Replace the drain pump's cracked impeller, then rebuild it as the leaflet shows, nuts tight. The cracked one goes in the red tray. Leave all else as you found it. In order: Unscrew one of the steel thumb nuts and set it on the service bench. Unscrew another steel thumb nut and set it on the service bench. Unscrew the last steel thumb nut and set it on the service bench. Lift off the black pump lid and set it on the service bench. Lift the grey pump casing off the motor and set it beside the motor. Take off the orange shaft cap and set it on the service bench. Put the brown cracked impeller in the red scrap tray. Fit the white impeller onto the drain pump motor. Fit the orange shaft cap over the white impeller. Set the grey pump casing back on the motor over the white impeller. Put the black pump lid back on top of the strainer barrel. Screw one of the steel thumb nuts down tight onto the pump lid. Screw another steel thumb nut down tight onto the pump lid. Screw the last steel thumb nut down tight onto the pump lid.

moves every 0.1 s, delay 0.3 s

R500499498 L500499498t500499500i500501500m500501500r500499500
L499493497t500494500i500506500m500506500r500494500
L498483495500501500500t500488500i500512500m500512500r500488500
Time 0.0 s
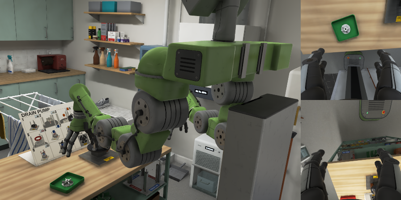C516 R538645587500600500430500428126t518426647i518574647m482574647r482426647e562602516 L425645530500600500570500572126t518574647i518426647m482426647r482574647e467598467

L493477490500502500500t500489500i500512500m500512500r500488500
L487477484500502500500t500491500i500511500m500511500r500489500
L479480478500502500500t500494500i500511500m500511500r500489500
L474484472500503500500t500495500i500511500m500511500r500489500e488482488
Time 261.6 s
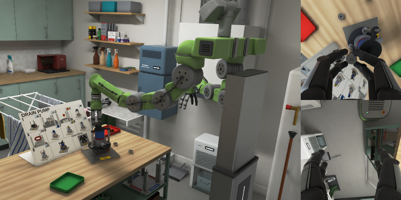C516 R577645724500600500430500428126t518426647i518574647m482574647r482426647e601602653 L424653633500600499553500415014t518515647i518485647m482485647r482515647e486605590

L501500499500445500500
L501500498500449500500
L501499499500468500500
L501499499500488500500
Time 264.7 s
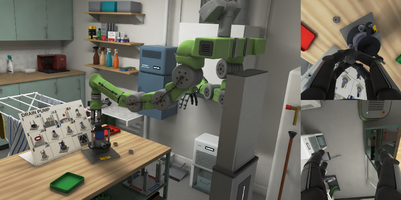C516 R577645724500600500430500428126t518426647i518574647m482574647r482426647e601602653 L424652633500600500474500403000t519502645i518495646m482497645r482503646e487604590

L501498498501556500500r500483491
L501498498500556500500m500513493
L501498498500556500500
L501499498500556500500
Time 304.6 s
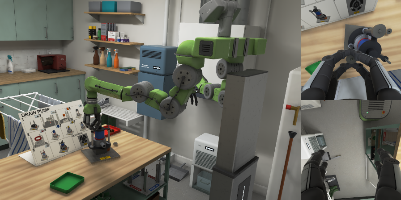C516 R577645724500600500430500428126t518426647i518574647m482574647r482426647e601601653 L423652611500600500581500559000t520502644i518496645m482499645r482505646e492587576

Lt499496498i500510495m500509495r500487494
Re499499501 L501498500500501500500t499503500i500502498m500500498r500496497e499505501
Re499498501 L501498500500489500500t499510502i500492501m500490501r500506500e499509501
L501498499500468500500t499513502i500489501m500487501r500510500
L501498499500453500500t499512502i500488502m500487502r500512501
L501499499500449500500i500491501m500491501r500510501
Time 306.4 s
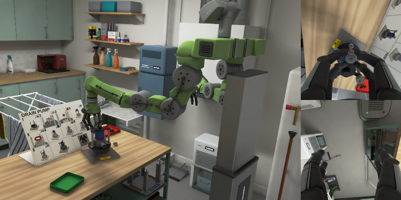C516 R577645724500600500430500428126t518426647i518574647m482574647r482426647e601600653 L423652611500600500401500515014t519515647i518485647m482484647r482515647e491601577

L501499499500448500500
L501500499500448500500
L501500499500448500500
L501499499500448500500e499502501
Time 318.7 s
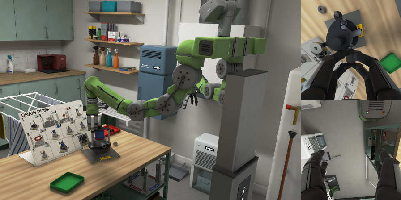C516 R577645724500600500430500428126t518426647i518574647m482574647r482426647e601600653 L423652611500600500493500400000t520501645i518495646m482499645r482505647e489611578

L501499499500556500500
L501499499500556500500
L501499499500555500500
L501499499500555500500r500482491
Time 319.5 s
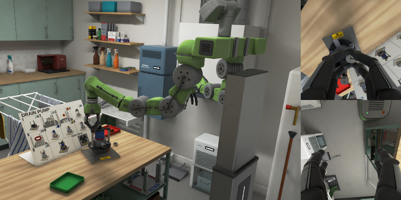C516 R577645724500600500430500428126t518426647i518574647m482574647r482426647e601600653 L423652611500600500400500505000t520501645i518495646m482499645r482506647e491606577

L501499499500555500500
L501499499500555500500
L501499500501555500500
L501499500501555500500
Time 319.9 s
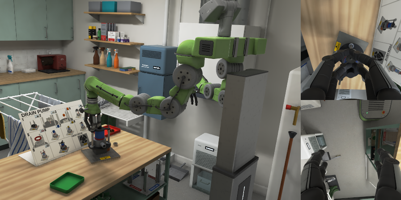C516 R577645724500600500430500428126t518426647i518574647m482574647r482426647e601600653 L423652611500600500436501577000t520500645i518494647m482499645r482506647e491602577

L501499499500555500500i500518491
L501499500500556501500
L501499500500556500500
L501499500500551500500
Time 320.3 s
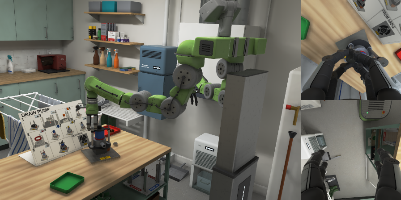C516 R577645724500600500430500428126t518426647i518574647m482574647r482426647e601600653 L423652611500600500513500599000t520500645i518494647m482499645r482506647e491598577

L501499500500532500500
Re499501501 Le500494500
Lt499495497i500515492m500511494r500485492
L501499500501500500500t499494497i500516492m500512494r500484492
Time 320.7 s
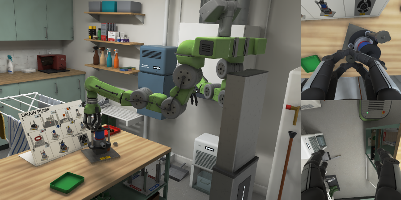C516 R577645724500600500430500428126t518426647i518574647m482574647r482426647e601600653 L423652611500600499580500561000t520500645i518494647m482499645r482506647e492595576

Lt499493496i500517491m500514492r500483491
hold
hold
L502498500500500500500t499498498i500511494m500508495r500489494
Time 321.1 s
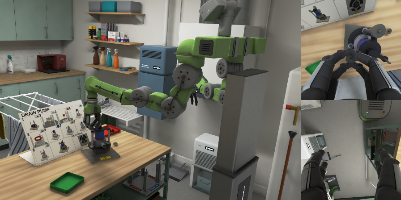C516 R577645724500600500430500428126t518426647i518574647m482574647r482426647e601601653 L423652611500600500581500559000t520501645i518495646m482499645r482505647e492594576

L502498500500497500500t499507500i500499498m500496499r500501498
L501498500500479500500t499513502i500491500m500488501r500509500
L501497500500459500500t499514503i500490501m500486502r500511501
L501497500500449500500t499511502i500489501m500487502r500511501
L501499499500447500500t499504500i500495501r500508501
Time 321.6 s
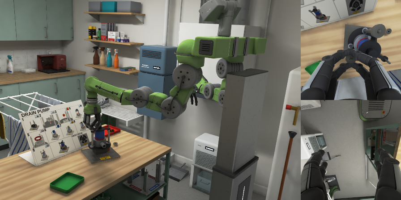C516 R577645724500600500430500428126t518426647i518574647m482574647r482426647e601601653 L423652611500600500577500563000t519504644i518494645m482497644r482505645e492595576

L501500498500448500500t499500500i500499501m500498501r500502501
L501500499500448500500t500499500i500501500m500501500r500499500
L501500499499448500500m500502500
L501499499499448500500
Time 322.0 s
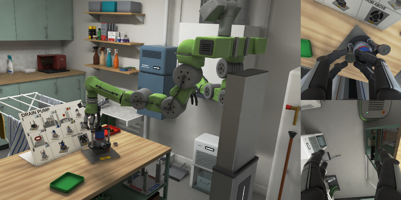C516 R577645724500600500430500428126t518426647i518574647m482574647r482426647e601601653 L423652611500600500514500599017t518516647i518484646m482483647r482517647e491598576

L501499499500448500500r500499500
L501499499500448500500
L501499499500448500500
L501499499500448500500
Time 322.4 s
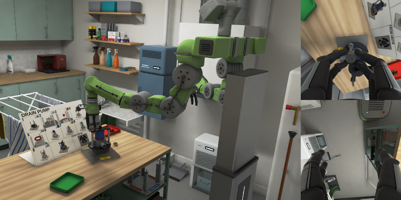C516 R577645724500600500430500428126t518426647i518574647m482574647r482426647e601601653 L423652611500600500433500574015t518516647i518485646m482485647r482516646e491602577

L501500499500448500500
L501500499500448500500
L501499499500448500500
L501499500500447500500
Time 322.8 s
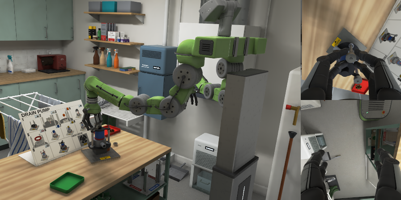C516 R577645724500600500430500428126t518426647i518574647m482574647r482426647e601601653 L423652611500600500401500515015t518516647i518485646m482485647r482515647e490606577

L501499499500448500500
L501499499500448500500
L501499499500448500500
L501500499500448500500
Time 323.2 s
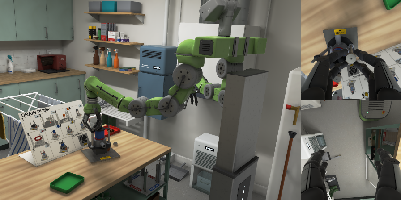C516 R577645724500600500430500428126t518426647i518574647m482574647r482426647e601601653 L423652611500600500419500441015t518516647i518485646m482485647r482515647e490609577

L501499499500448500500
L501499499500448500500
L501500499500448500500
L501499499500448500500
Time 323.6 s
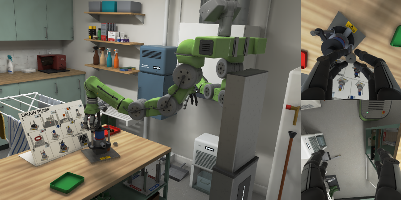C516 R577645724500600500430500428126t518426647i518574647m482574647r482426647e601601653 L423652611500600500484500401015t518516647i518485646m482485647r482515647e489612578

L502499499500448500500
L501499499500448500500
L501500499500448500500
L501499499500448500500
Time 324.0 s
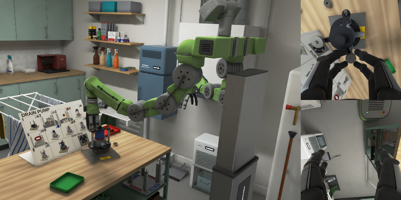C516 R577645724500600500430500428126t518426647i518574647m482574647r482426647e601601653 L423652611500600500566500425015t518516647i518485646m482485647r482515647e488614578

L501499499500448500500
L501499499500452501500
L501499499500469501500
hold
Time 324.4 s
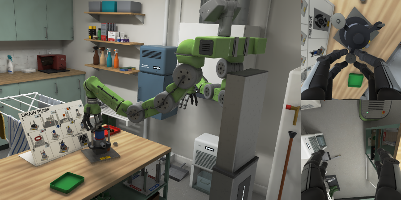C516 R577645724500600500430500428126t518426647i518574647m482574647r482426647e601601653 L423652611501600500600499493015t518516647i518485646m482485647r482515647e488615579

hold
hold
hold
hold
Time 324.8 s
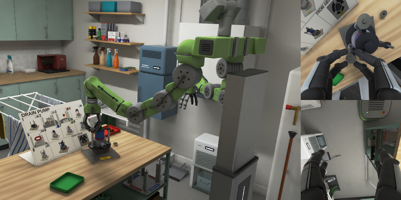C516 R577645724500600500430500428126t518426647i518574647m482574647r482426647e601601653 L423652611500600500598500520015t518516647i518485646m482485647r482515647e488616579

L502500499
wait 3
Lt500495500i500504500m500505500r500495500
L501499499500501500500
L501499499500502500500t500495500i500504500m500505500r500495500
Lt500495500i500504500m500505500r500495500
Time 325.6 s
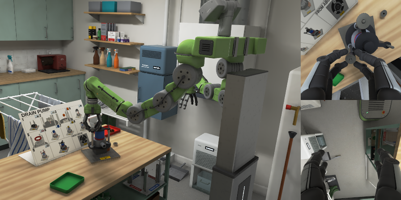C516 R577645724500600500430500428126t518426647i518574647m482574647r482426647e601601653 L423652611500600500598500520014t518515647i518485646m482485647r482515647e488616579

L501499499501502500500t500495500i500504500m500505500r500495500
L501499499501505500500t500495500i500505500m500506500r500500499
L501499499500524500500t500500499i500505500m500501499
L501499499500544500500t500498499i500501500m500503499r500497499
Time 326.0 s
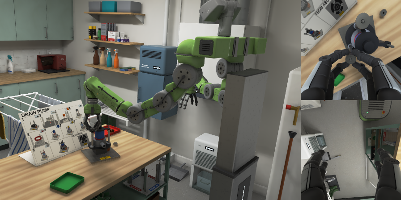C516 R577645724500600500430500428126t518426647i518574647m482574647r482426647e601601653 L423652611500600500598500518003t518509647i518489647m482490647r482510647e488616578

L502499499500553500500t500494497i500507496m500508496r500490497
L501498499500555500500t500489496i500512493m500514494r500484494
L501498499500556500500t500488495i500516492m500517492r500482492
L501498499500556500500m500516492
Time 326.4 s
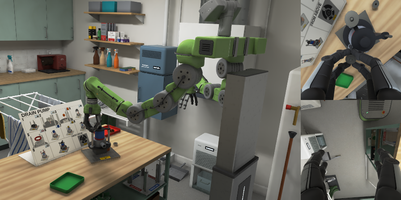C516 R577645724500600500430500428126t518426647i518574647m482574647r482426647e601601653 L423653611500600500596500473000t518507646i518492647m482494646r482509646e488616578

L502498499500555500500
L502498500500555500500i500516492
L501498500500555500500
L502498499500556500500
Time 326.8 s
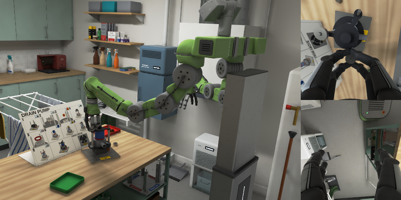C516 R577645724500600500430500428126t518426647i518574647m482574647r482426647e601601653 L423653611500600500536500407000t519504646i518492646m482495646r482506646e489614578

L502499499500556500500
L502499500500555500500
L502498499500555500500
L502498499501556500500
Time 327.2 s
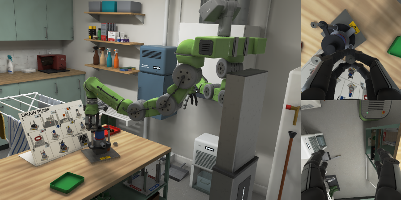C516 R577645724500600500430500428126t518426647i518574647m482574647r482426647e601601653 L423653611500600500455500411000t519504646i518493646m482495646r482506646e489611578

L502499499501556500500
L502499499500555500500
L502498499500555500500
L502499499500555500500
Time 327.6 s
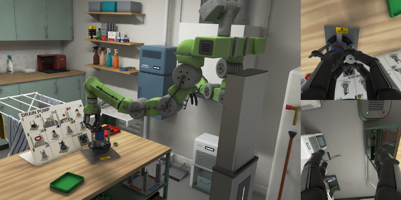C516 R577645724500600500430500428126t518426647i518574647m482574647r482426647e601601653 L423653611500600500404500473000t519504646i518493646m482495646r482507646e490609577

L501499499500556501500
L502498499500556501500
L502498499500555500500
L501499499500555500500
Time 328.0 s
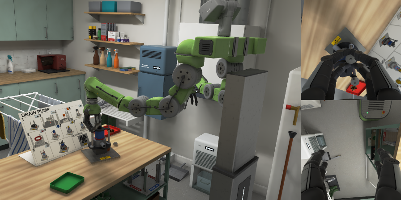C516 R577645724500600500430500428126t518426647i518574647m482574647r482426647e601601653 L423653611500600500410500543000t519504646i518493646m482495646r482507646e491605577

L501498500501555500500
L501498499500556500500
L501499499500556500500
L502499500500555500500
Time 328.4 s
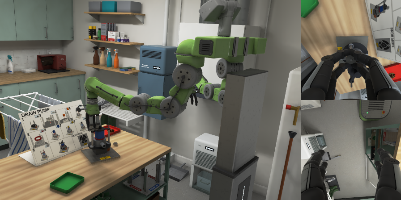C516 R577645724500600500430500428126t518426647i518574647m482574647r482426647e601601653 L423653611500600500481500598000t519501645i518494645m482496646r482507646e491602577

L502498499501555500500
L502498499501552500500
L502499499500532500500
L502498499500512500500
